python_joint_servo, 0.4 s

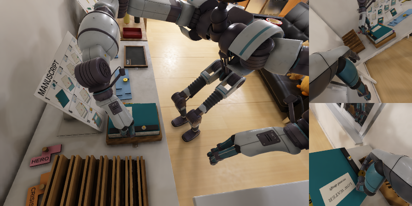R joints 139 14 -107 81 -50 51 135, 746 188 82, 0 -3 -100, -15 99 -3, 8, tips 23 37 133, 27 75 134, 9 56 78. L joints 96 116 -56 132 107 -49 -5, 475 479 157, 0 0 -100, -92 39 0, 119, tips 22 14 152, 30 -130 154, 6 -130 154. Torso joints 283. Base. Camera 820 481 614, -37 -52 -77, -86 50 8
right.servo_j([2.419, 0.242, -1.860, 1.415, -0.880, 0.896, 2.352])
right.gripper.move(0.008)
right.move_thumb(0.023, 0.037, 0.133)
right.move_index(0.027, 0.075, 0.134)
right.move_middle(0.009, 0.056, 0.078)
left.servo_j([1.674, 2.033, -0.983, 2.303, 1.868, -0.852, -0.094])
left.gripper.move(0.119)
left.move_thumb(0.022, 0.014, 0.152)
left.move_index(0.030, -0.130, 0.154)
left.move_middle(0.006, -0.130, 0.154)
torso.move(0.283)
base.move(0.000, 0.000, 0.000)

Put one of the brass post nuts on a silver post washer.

right.servo_j([2.461, 0.263, -1.914, 1.477, -0.901, 0.786, 2.475])
right.gripper.move(0.000)
right.move_thumb(0.026, 0.047, 0.129)
right.move_index(0.029, 0.066, 0.130)
right.move_middle(0.009, 0.056, 0.079)
left.servo_j([1.673, 2.034, -0.980, 2.304, 1.867, -0.854, -0.092])
